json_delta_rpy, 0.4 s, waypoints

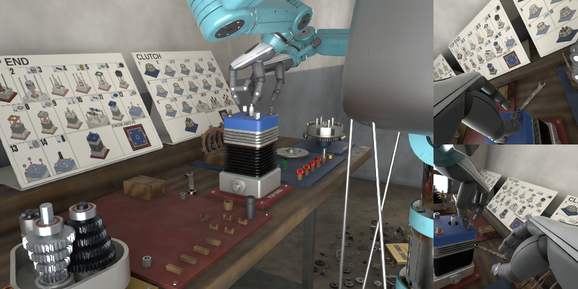R 516 -29 210, -32 39 -86, 52 84 19, 21, tips 15 29 125, 21 65 125, 4 65 125. L 456 89 215, 0 0 -100, -62 -79 0, 12, tips 15 -28 124, 15 -66 126, 6 -44 74. Base. Camera -312 705 340, 80 -55 -23, -57 -82 -1

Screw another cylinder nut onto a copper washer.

{"right": {"position": {"x": -0.3, "y": 0.1, "z": 0.3}, "thumb": {"thumb_x": 0.5, "thumb_y": 0.6, "thumb_z": -0.3}, "index": {"index_x": 0.0, "index_y": 0.1, "index_z": 0.0}, "middle": {"middle_x": 0.0, "middle_y": 0.2, "middle_z": 0.1}}, "left": {"position": {"x": 0.9, "y": 0.5, "z": -2.3}, "rotation": {"roll": -0.1, "pitch": 0.0, "yaw": 22.5}, "grip": 0.11, "thumb": {"thumb_x": 0.4, "thumb_y": -0.5, "thumb_z": -0.1}, "index": {"index_x": 0.4, "index_y": -0.3, "index_z": -0.5}, "middle": {"middle_x": -0.1, "middle_y": 0.2, "middle_z": -0.3}}}
